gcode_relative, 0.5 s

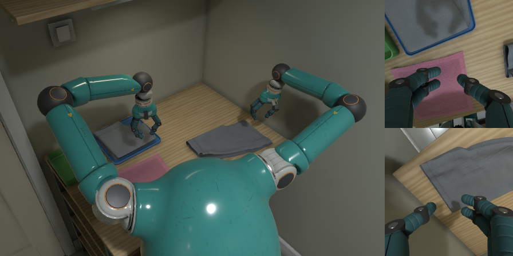R 452 -448 932, 13 9 -99, 17 98 12, 40, tips 0 -29 145, 12 28 147, -12 28 147. L 467 59 959, 0 0 -100, -8 -100 0, 26, tips 0 22 145, 12 -21 146, -12 -21 146. Base. Camera -436 239 1820, 68 -28 -67, -35 -94 4

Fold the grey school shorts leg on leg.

T1 G91 G1 X4.1 Y46.3 Z-31.6 A7.0 B1.4 C0.2 S39.9
